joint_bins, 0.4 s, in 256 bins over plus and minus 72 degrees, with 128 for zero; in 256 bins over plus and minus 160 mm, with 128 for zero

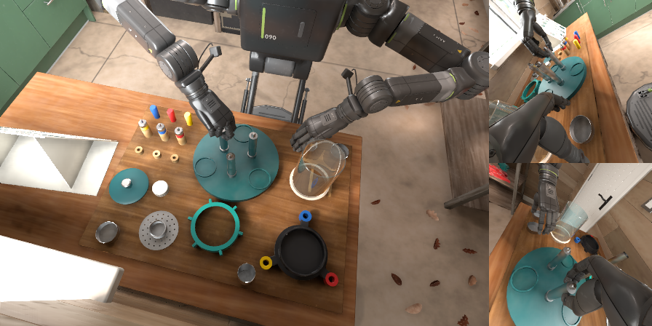R joints 136 48 -128 120 110 -35 -2, 433 -117 133, -1 0 -100, 49 87 0, 15, tips 15 31 124, 24 61 125, 6 61 125, -10 43 56, -22 42 51. L joints 80 67 -76 134 84 -56 -1, 356 147 63, 0 0 -100, -39 92 0, 96, tips 15 12 123, 21 -106 124, 4 -106 125, -13 -107 122, -28 -104 102. Torso joints 208. Base. Camera 828 25 755, -44 -8 -89, -21 98 1

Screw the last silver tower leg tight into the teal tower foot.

133 122 127 142 75 114 223 2 128 128 128 128 128 128 128 128 128 128 128 128 128 128 128 128 128 128 128 128 128 128 255 128 128 128 128 128 128 128 128 128 128 128 128 128 128 128 128 128 128 128
